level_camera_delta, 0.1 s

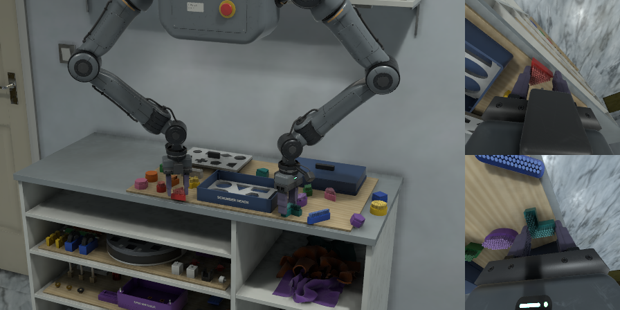R 184 893 1956, 0 100 0, -60 0 -80, 49. L -179 889 2072, 0 100 0, -98 0 -18, 47. Base. Camera 928, 0 34 94, 100 -1 0

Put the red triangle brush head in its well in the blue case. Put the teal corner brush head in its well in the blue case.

R500500500500500500490 L504472501500498500490
